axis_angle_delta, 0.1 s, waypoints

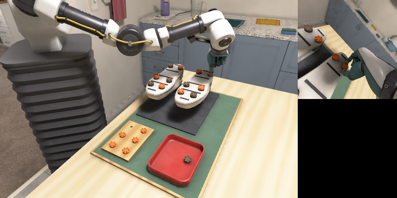R 636 -230 1015, -1 0 -100, 47 88 0, 10, tips 15 29 124, 15 64 125, 7 43 74, -10 41 66, -21 39 59. Base. Camera 217 -991 1445, 15 82 -56, 98 -21 -4

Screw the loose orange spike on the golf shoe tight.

position: -0.1 0.1 0.0; rotation: -0.02 -0.02 -1.00 18.7; gripper: 0.0; thumb: 0.2 1.9 -0.6; index: 0.4 -2.1 -0.7; middle: 0.0 0.0 -0.2; ring: 0.0 0.0 -0.3; little: 0.0 0.0 -0.2
base: 0.0 0.0 0.0
